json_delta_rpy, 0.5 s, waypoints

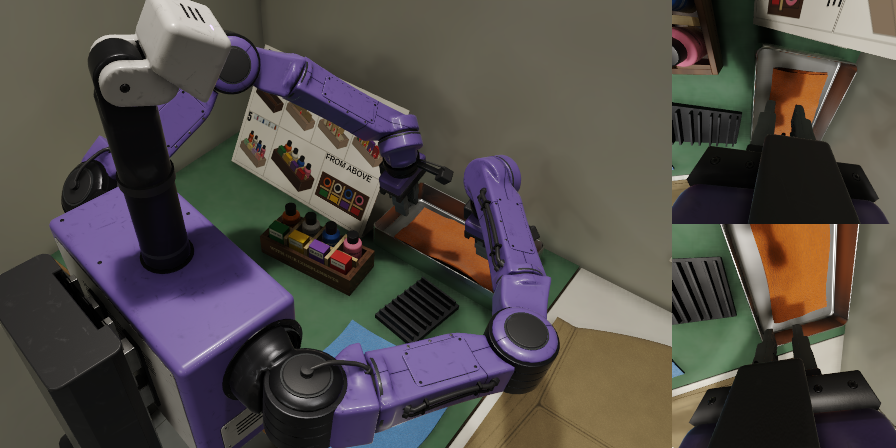R 628 -127 135, 24 4 -97, 96 14 24, 24. L 600 62 134, 24 4 -97, 96 15 25, 24. Base. Camera -180 -578 1062, 48 53 -70, 74 -67 0

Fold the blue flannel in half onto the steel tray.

{"right": {"position": {"x": -12.7, "y": -2.0, "z": 4.0}, "rotation": {"roll": -0.2, "pitch": 0.5, "yaw": 0.1}, "grip": 0.28}, "left": {"position": {"x": -15.5, "y": -2.1, "z": 4.0}, "rotation": {"roll": 0.1, "pitch": 0.1, "yaw": 0.2}, "grip": 0.29}, "base": {"forward": 0.1, "left": 0.0, "turn_left": 0.0}}
